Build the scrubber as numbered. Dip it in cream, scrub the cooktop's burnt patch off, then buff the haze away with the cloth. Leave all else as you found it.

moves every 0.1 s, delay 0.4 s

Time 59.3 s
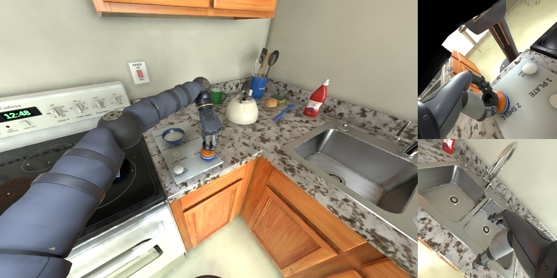C539 R645564269500600500575500566096t515488623i521606624m504606625r487607622l472604602e628560186 L499594356500600500462500593037t515483625i524431626m507430626r490457556l478458551e447550319 E504539

L499499501500446499500t500502500r500501504l501502506
L500499500500446499500t500499500i500499500l501500503e449489485
L501500500500446499500t500498500r500500502l500500503
L501499500501451499500l500500502e469474484
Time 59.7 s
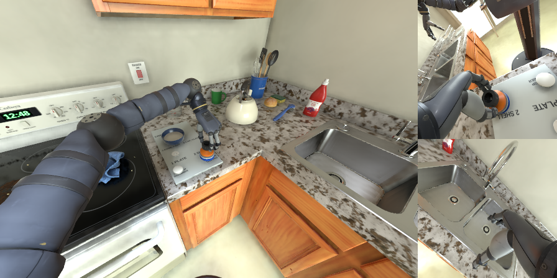C539 R644564269499600500575501566096t515488623i521606624m504606625r487607622l472604602e628560186 L499594356499600500426499567051t515488625i524422626m507422626r490458558l478459553e435551318 E504539

L500498500501457499500r500500502
L500499500500460499500r500500502e492464488
L500500500500462499500r500500502l501500501
L500499500500463500500r500500502
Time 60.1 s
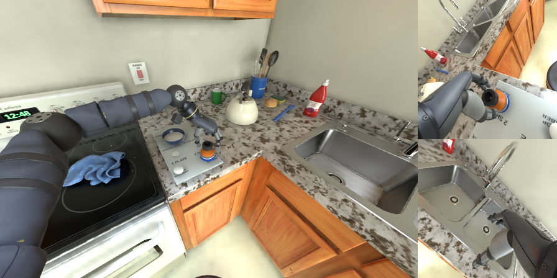C539 R644564269500600500575500566096t515488623i521606624m504606625r487607622l472604602e628560186 L499595357499600500400499493054t515488625i524419626m507419626r490459562l478460557e414547312 E504539

L501500500500463500500e512477497
L500500500500461500500r500501501l500501501e512495504
L500500501500459500500r500501501e514509510
L500500501500454499500
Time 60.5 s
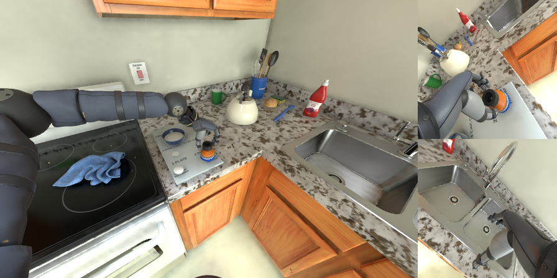C539 R644564269500600500575500566096t515488623i521606624m504606625r487607622l472604602e628560186 L499594357500600500421500439054t515488625i524419626m507419626r490459564l479460559e409533307 E504539

L500500501500449500500
L500499500500446501500e547490510
L501500500500445500500
L500500500500445500500e550500508
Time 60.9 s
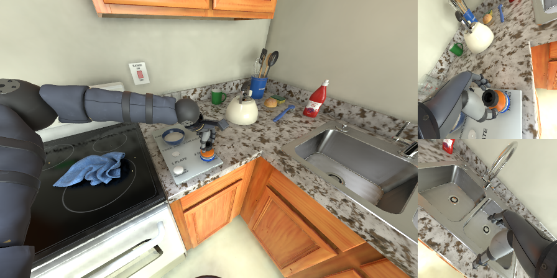C539 R644564269500600500575500566096t515488623i521606624m504606625r487607622l472604602e628560186 L499595357500600500468500405054t515488625i524419626m507419626r490460566l479461560e415529308 E504539

L499501500499445501500e551499504
L499501499499446501500
L500500499500446500500e543511503
L500500499500446500500
